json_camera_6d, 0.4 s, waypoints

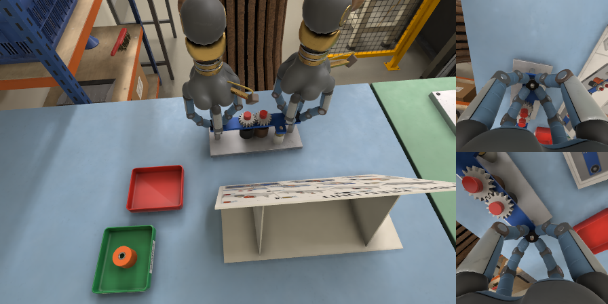R -34 -85 679, 3 52 85, -98 19 -8, 25, tips 0 -22 179, 22 0 179, 0 22 179, -22 0 178. L 184 -107 684, 3 53 85, 88 39 -28, 23, tips 0 22 178, 21 0 178, 0 -21 178, -22 0 178. Base. Camera 630, -3 -52 -85
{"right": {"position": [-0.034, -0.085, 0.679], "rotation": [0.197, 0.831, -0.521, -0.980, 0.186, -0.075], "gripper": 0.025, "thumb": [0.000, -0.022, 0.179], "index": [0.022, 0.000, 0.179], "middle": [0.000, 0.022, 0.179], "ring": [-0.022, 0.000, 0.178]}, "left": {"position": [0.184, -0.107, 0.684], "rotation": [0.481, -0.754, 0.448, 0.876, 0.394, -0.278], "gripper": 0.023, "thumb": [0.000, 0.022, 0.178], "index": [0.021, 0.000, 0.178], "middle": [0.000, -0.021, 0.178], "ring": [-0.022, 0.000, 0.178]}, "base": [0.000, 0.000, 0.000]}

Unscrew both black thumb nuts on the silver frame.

{"right": {"position": [-0.034, -0.085, 0.679], "rotation": [0.831, 0.458, -0.315, -0.555, 0.720, -0.417], "gripper": 0.010, "thumb": [0.000, -0.008, 0.172], "index": [0.002, -0.001, 0.168], "middle": [0.001, 0.002, 0.168], "ring": [-0.003, 0.001, 0.168]}, "left": {"position": [0.184, -0.109, 0.683], "rotation": [-0.234, -0.824, 0.516, 0.972, -0.216, 0.096], "gripper": 0.008, "thumb": [0.000, 0.009, 0.171], "index": [0.001, 0.000, 0.167], "middle": [0.000, -0.002, 0.168], "ring": [-0.001, 0.000, 0.167]}, "base": [0.000, 0.000, 0.000]}
